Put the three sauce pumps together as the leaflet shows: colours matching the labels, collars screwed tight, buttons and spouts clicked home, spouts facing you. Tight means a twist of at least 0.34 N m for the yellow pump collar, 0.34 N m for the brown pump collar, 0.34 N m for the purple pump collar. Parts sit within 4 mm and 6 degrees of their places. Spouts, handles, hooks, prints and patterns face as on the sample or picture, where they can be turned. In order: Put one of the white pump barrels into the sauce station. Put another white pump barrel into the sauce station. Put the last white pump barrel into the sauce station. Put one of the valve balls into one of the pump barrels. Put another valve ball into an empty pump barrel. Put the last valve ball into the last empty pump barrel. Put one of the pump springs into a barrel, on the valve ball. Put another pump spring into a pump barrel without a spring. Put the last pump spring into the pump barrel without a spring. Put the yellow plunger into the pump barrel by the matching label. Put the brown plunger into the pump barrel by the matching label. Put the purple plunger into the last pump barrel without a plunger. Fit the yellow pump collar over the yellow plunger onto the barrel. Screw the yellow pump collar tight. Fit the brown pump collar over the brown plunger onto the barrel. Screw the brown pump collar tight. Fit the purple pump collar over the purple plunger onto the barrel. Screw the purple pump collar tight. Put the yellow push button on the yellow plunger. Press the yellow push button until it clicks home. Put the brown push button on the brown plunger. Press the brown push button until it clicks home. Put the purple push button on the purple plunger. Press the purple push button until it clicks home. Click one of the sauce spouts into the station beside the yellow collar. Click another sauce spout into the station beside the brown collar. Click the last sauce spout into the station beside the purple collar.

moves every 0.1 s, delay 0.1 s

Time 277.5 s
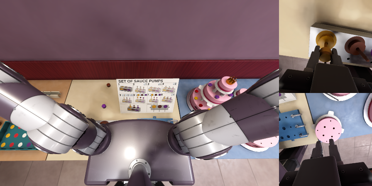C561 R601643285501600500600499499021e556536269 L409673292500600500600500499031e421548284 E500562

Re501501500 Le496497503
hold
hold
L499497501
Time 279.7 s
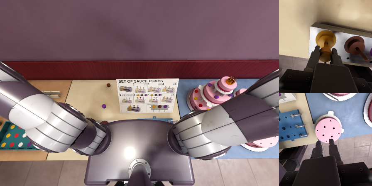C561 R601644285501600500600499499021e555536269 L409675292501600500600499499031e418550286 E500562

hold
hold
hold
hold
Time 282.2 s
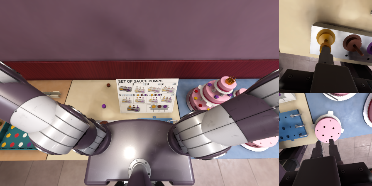C561 R600644285501600500600499499021e554536270 L408669293500600501600500499000e422545284 E500562

L499513501
hold
hold
L500508500
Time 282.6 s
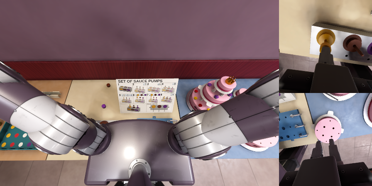C561 R600644285501600500600499499021e554536270 L408669293500600501600500499000e422545284 E500562

L500503500
L499500500
L499497500499500499540
L500496500
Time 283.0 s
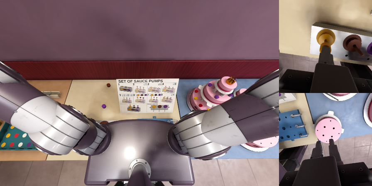C561 R601644285501600500600499499021e555536269 L409669292501600500600499499010e424544283 E500562

L501497500500500500500
hold
L500501500
L500507500
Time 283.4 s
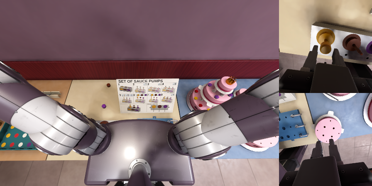C561 R601644285501600500600499499021e555536269 L409668292501600500600499499040e424544283 E500562

L500512500
L500513500
L500511500
L500507500
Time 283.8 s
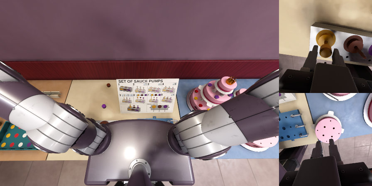C561 R601644285501600500600499499021e555536269 L409673292501600500600499499040e420548285 E500562

hold
hold
L501500500500500500481
hold
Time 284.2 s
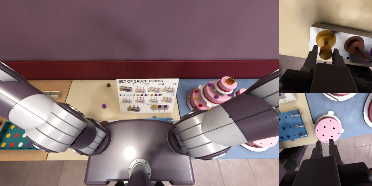C561 R601644285501600500600499499021e555536269 L409674293501600500600499499038e419548286 E500562

hold
hold
L500499500
L500494500
L500490500
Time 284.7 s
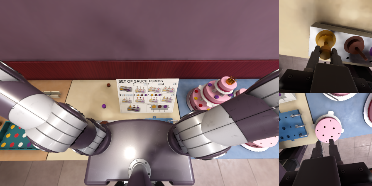C561 R601644285501600500600499499021e555536269 L409673292501600500600499499031e420548285 E500562

L500492500
hold
hold
L500500500
L500503500
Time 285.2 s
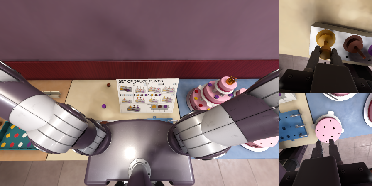C561 R601644285501600500600499499021e555536269 L409672292501600500600499499031e421547284 E500562

L500506500
L500507500500500500514
hold
hold
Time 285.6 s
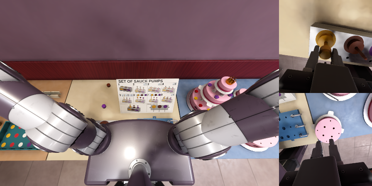C561 R601644285501600500600499499021e555536269 L409674293501600500600499499045e419549286 E500562

hold
L501498500500500500506
L500488502
L501478506
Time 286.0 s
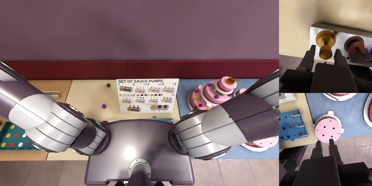C561 R601644285501600500600499499021e555536269 L409673293501600500600499499051e420547285 E500562

L503478520
L507487535
L509500547500500500500
L510510553
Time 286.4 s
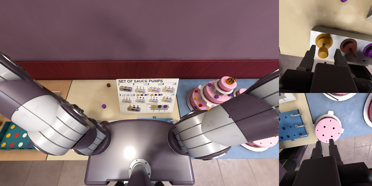C561 R601644285501600500600499499021e555536269 L411666303500600500600500499051e426544290 E500562

L510517553
L510521552
L510522551
L510522551
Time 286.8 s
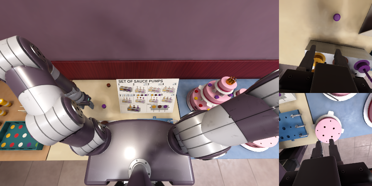C561 R601644285501600500600499499021e555536269 L415674324500600499600500499051e427552306 E500562

L510523551
L510523551
L510523551
L510523551
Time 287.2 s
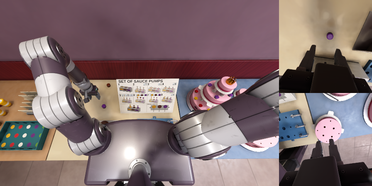C561 R601644285501600500600499499021e555536269 L420683345500600499600500499051e429564321 E500562

L510523551
L510523551
L510523550
L510523549
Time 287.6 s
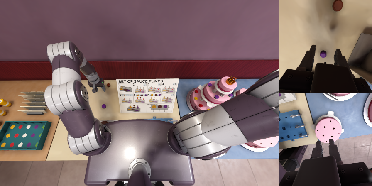C561 R601644285501600500600499499021e555536269 L424693366500600499600500499051e433579333 E500562

L510525549
L510525547
L508523536
L505518524
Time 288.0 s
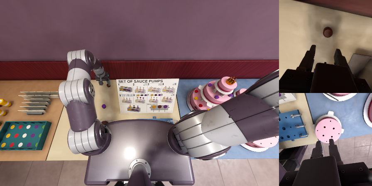C562 R601644284501600500600499499021e555536268 L428703386500600499600500499051e436596341 E500562

L502510512
hold
hold
hold
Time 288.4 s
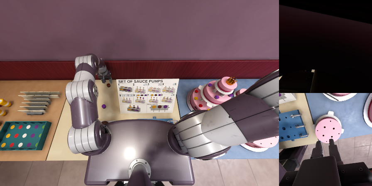C562 R601644284501600500600499499021e555536268 L429707390500600500600500499051e437601342 E500562

L498509498
L496519497
L496524497
L498522498
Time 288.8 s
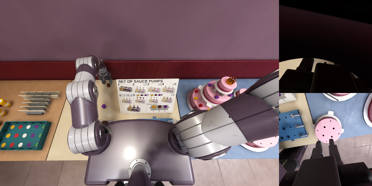C561 R601644285501600500600499499021e555536269 L428712390500600500600500499051e436606342 E500562

L500518499
L500513499
L500506499
hold
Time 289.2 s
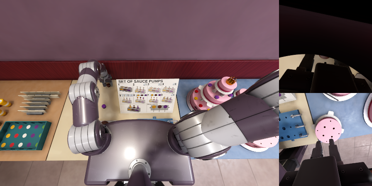C562 R601644284501600500600499499021e555536268 L428719390500600500600500499051e436612342 E500562

hold
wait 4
L500498499
hold
L500499499
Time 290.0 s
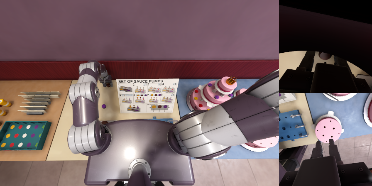C561 R601644284501600500600499499021e555536268 L428719390500600500600500499051e436612342 E500562

hold
L500499499500500500470
hold
hold
hold
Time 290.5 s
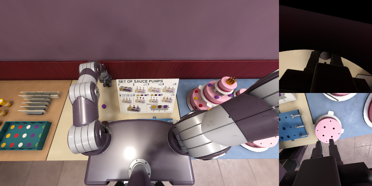C561 R601644284501600500600499499021e555536268 L428719390500600500600500499031e436612342 E500562

L500497499
L500487499
L501475498
L502462495
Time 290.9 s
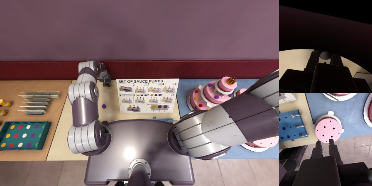C562 R601644284501600500600499499021e555536268 L428714389500600501600500499031e436607342 E500562

L504454491
L507450487
L510451483
L512453479
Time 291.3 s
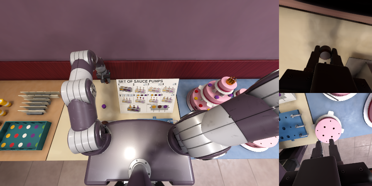C561 R601644284501600500600499499021e555536268 L431695385500600501600500499031e438586338 E500562

L513455476
L515457473
L517459470
L517460468
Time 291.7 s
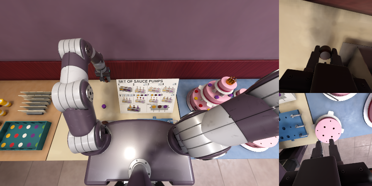C561 R601644284501600500600499499021e555536269 L437677374500600501600500499031e442567329 E500562

L518462468
L518462468
L517464469
L514470474
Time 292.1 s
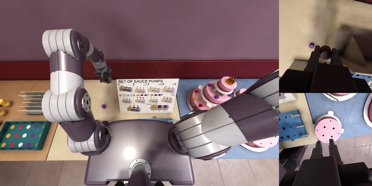C561 R601644285501600500600499499021e555536269 L444661362500600501600500499031e446552316 E500562

L510478480
L506488489
hold
hold
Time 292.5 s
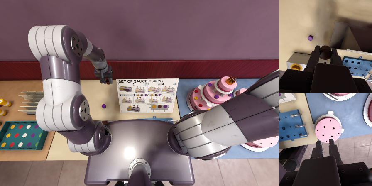C561 R601644285501600500600499499021e555536269 L447655357500600500600500499031e448547310 E500562

hold
L499499499
hold
B498502500
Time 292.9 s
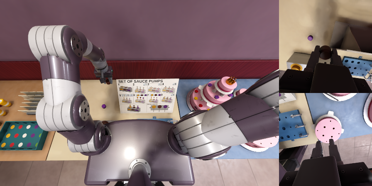C561 R601644285501600500600499499021e555536269 L447656356500600500600500499031e448547310 E500562

B492507500
B484516500
B476524500
B469532501
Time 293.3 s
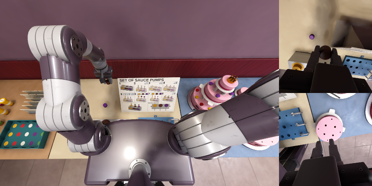C562 R600645284500600500600500500021e553536267 L446656355500600500600500499031e446547308 E500562

B462537501
B457542501
B454546500
B453548500
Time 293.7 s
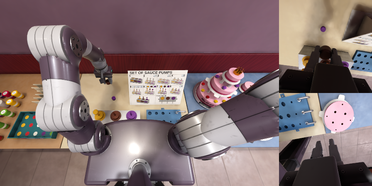C561 R600644284501600500600499499021e555536269 L447655356500600500600500499031e447547310 E500562

B452547500
B454545501
B457543501
B461539501
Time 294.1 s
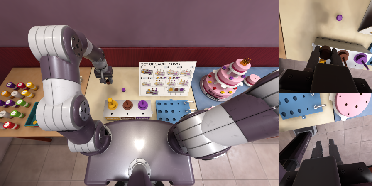C561 R601644285501600500600499499021e556536269 L447655357501600500600499499031e448547311 E500562

B467533500
B475525500
B482517500
B490509500
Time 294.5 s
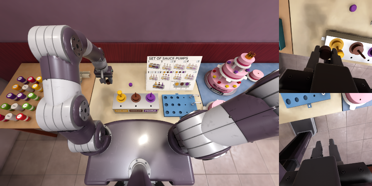C561 R601644285501600501600499499021e556536270 L447655357501600500600499499031e449547311 E500562

hold
hold
hold
hold
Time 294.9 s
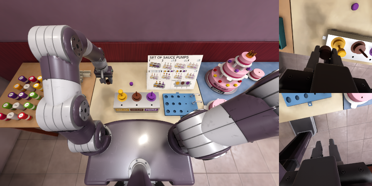C562 R600644284501600500600499499021e554536268 L446656356500600500600500499031e447547309 E500562

hold
hold
hold
hold
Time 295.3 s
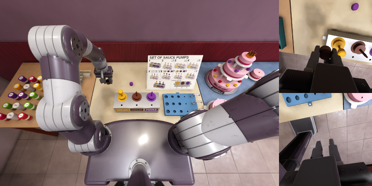C561 R601644285501600500600499499021e555536269 L447655356500600500600500499031e448547310 E500562

L502499499
L514499497
L528500494
L542500491
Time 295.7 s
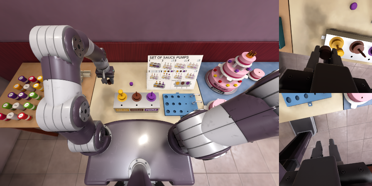C561 R601644285501600500600499499021e555536269 L453656355500600500600500499031e451547309 E500562

L551499490
L555499489
L555500489
L554502489
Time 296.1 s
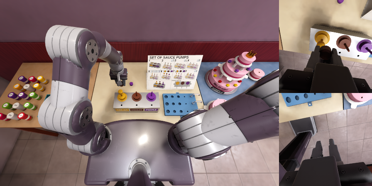C561 R600644285501600500600499499021e555536269 L474656351499600500600501499031e461546307 E500562

L551503490
L540506492
L527507494
L514505497
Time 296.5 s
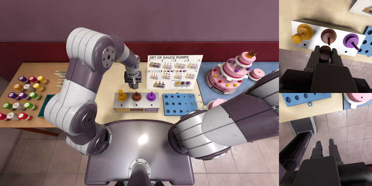C561 R600644285501600500600499499021e554536269 L491658347500600500600500499031e470549307 E500562

hold
hold
hold
L499499499
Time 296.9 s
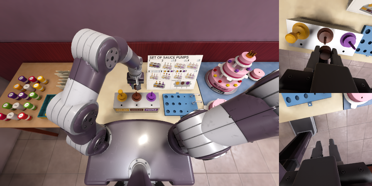C561 R601644285501600500600499499021e555536269 L493659347501600500600499499031e471549307 E500562

L499501499
L499509498
L499519497
L499524498
